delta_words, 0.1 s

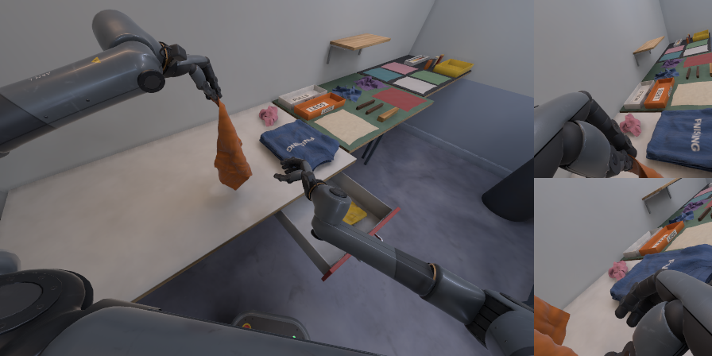R 49 447 428, -81 41 43, 46 0 89, 41, tips 17 18 123, 26 75 124, 6 76 124, -15 75 121. L -146 231 518, 35 92 17, -22 25 -94, 0, tips 14 -43 123, 24 -50 125, 6 -53 125, -13 -48 121. Base. Head 9 49. Camera 1437, 0 75 66, 100 0 0

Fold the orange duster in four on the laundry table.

Rt500500500i500501501m500500500r500500500 L right 0t509463479i498523488m500513493r500499500 B500500500
